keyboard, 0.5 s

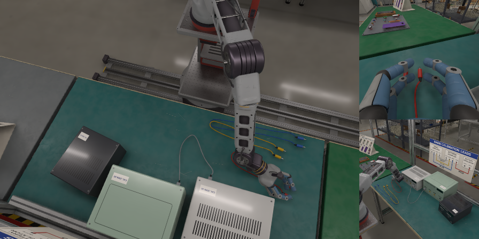R 381 1043 132, 72 46 -52, -58 0 -81, 18, tips 18 -17 146, 18 17 146, -18 17 146, -18 -17 146. Base. Camera 1092, -5 91 41, 100 6 0

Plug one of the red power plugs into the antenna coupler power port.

> d2 f19 s2 e3 z2 thumb 0 -1 1 index 0 3 1 middle 0 3 1 ring 0 -3 1
